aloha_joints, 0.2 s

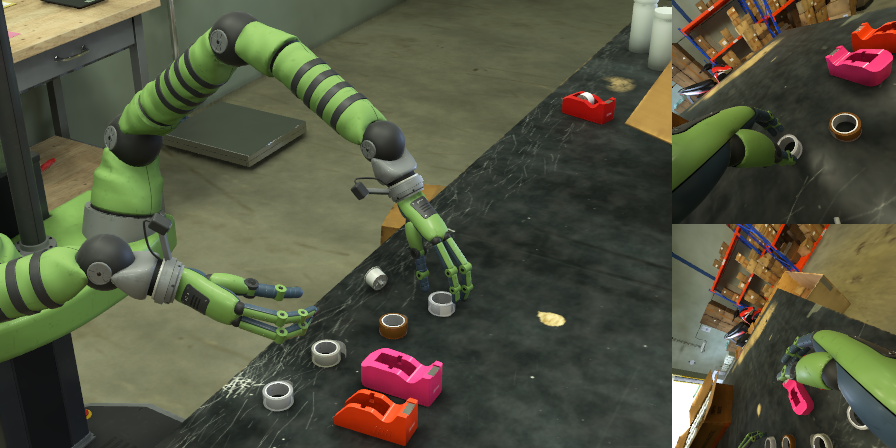R joints 56 64 95 91 -87 37 108, 791 -224 225, 38 91 -17, 84 -42 -36, 22, tips 20 67 141, 23 104 144, 6 102 144. L joints -18 45 -15 72 -9 29 -1, 814 145 38, 0 0 -100, -98 20 0, 53, tips 25 -53 146, 24 -120 141, 6 -122 143. Torso joints 446. Camera 1527 -1199 986, -48 73 -48, 84 54 -3
[-0.309, 0.785, -0.263, 1.257, -0.166, 0.513, -0.013, 0.45, 0.025, -0.053, 0.146, 0.024, -0.120, 0.141, 0.006, -0.122, 0.143, 0.976, 1.122, 1.665, 1.595, -1.525, 0.639, 1.889, 0.18, 0.020, 0.067, 0.141, 0.023, 0.104, 0.144, 0.006, 0.102, 0.144, 0.446]

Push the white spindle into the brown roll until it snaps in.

[-0.346, 0.697, -0.296, 1.376, -0.149, 0.427, 0.067, 0.45, 0.025, -0.054, 0.146, 0.024, -0.120, 0.141, 0.006, -0.122, 0.143, 0.977, 1.122, 1.665, 1.596, -1.525, 0.639, 1.889, 0.19, 0.021, 0.067, 0.141, 0.023, 0.104, 0.144, 0.006, 0.102, 0.144, 0.446]
